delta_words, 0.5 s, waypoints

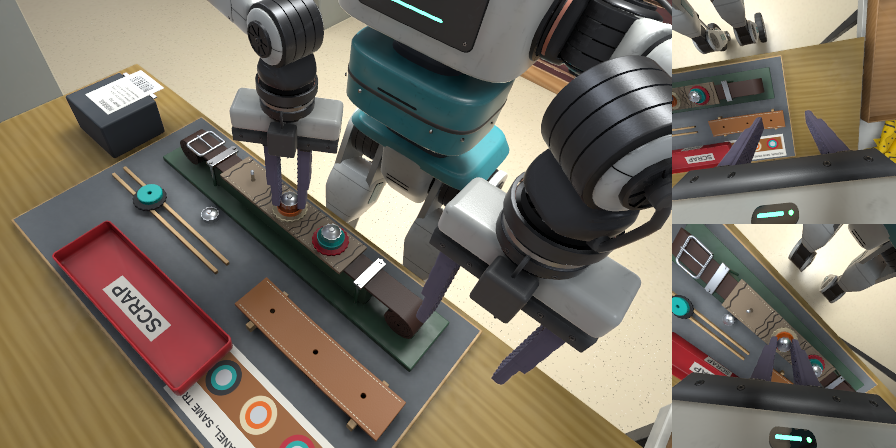R -33 497 425, 0 100 0, 99 0 -12, 26. L 155 400 173, 0 100 0, 74 0 -67, 78. Base. Camera 602, 6 79 60, 100 -7 0

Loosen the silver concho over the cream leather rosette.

R right 1 ccw 23 open 15 L right 0 B500500500
